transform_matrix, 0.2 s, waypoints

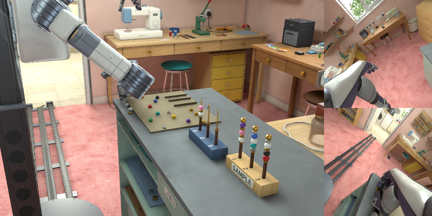R 363 65 -4, 1 0 -100, 8 100 0, 2, tips 18 34 106, 19 57 108, 6 44 70, -10 40 63, -21 39 56. L 500 375 385, 0 0 -100, -96 -29 0, 96, tips 15 12 123, 21 -106 124, 4 -106 125, -13 -107 122, -28 -104 102. Base. Camera -22 -1452 591, 33 87 -37, 93 -36 0
right matrix: -0.997 0.083 0.007 0.363 0.083 0.997 0.002 0.065 -0.007 0.002 -1.000 -0.004; gripper: 0.002; thumb: 0.018 0.034 0.106; index: 0.019 0.057 0.108; middle: 0.006 0.044 0.070; ring: -0.010 0.040 0.063; little: -0.021 0.039 0.056
left matrix: 0.288 -0.958 -0.001 0.500 -0.958 -0.288 -0.001 0.375 0.001 0.002 -1.000 0.385; gripper: 0.096; thumb: 0.015 0.012 0.123; index: 0.021 -0.106 0.124; middle: 0.004 -0.106 0.125; ring: -0.013 -0.107 0.122; little: -0.028 -0.104 0.102
base: 0.000 0.000 0.000

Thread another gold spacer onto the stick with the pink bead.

right matrix: -0.997 0.083 0.007 0.363 0.083 0.997 0.001 0.065 -0.007 0.002 -1.000 -0.004; gripper: 0.000; thumb: 0.018 0.036 0.105; index: 0.019 0.054 0.106; middle: 0.006 0.044 0.067; ring: -0.010 0.040 0.060; little: -0.021 0.039 0.054
